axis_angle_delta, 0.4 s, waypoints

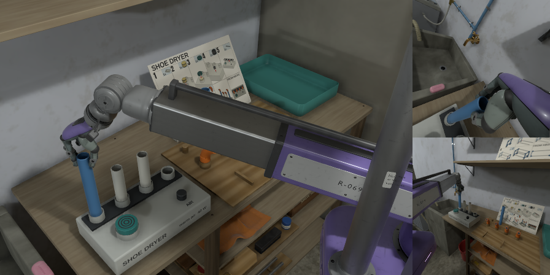R 91 814 282, 1 -1 -100, 6 100 -1, 24, tips 15 24 122, 23 63 123, 6 64 123, -8 28 65, -17 31 56. Base. Camera -578 339 918, 78 19 -60, 23 -97 0

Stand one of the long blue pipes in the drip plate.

position: 0.0 0.0 -0.9; rotation: 0.44 0.90 0.00 0.8; gripper: 1.0; thumb: 0.3 2.4 -0.8; index: -0.1 -1.2 -0.3; middle: 0.0 -1.0 -0.4; ring: 0.0 0.0 -0.1; little: 0.0 0.0 0.0
base: 0.0 0.0 0.0
